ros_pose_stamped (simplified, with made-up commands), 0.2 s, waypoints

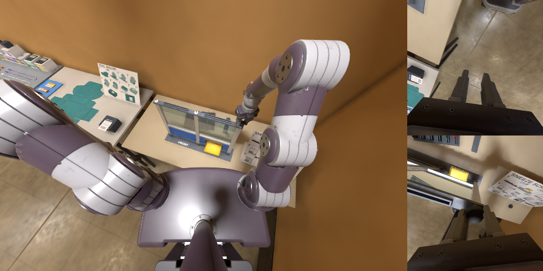R 405 -203 1221, 0 0 -100, 19 -98 0, 35. L 172 383 1183, 3 22 -98, -100 -1 -4, 28. Base. Head 0 62. Camera 5 1 1827, 47 0 -88, 0 -100 0
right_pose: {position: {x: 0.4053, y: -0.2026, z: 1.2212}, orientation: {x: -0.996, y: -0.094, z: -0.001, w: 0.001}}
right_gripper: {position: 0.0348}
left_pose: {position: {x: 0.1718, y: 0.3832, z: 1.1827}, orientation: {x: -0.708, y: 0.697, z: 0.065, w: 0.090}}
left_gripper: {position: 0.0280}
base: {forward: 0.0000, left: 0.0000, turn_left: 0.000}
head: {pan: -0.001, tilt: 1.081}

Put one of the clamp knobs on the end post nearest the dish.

right_pose: {position: {x: 0.4033, y: -0.2040, z: 1.2186}, orientation: {x: -0.993, y: -0.120, z: 0.004, w: 0.001}}
right_gripper: {position: 0.0498}
left_pose: {position: {x: 0.1719, y: 0.3829, z: 1.1828}, orientation: {x: -0.708, y: 0.697, z: 0.066, w: 0.090}}
base: {forward: -0.0001, left: 0.0001, turn_left: 0.000}
head: {pan: 0.001, tilt: 1.079}
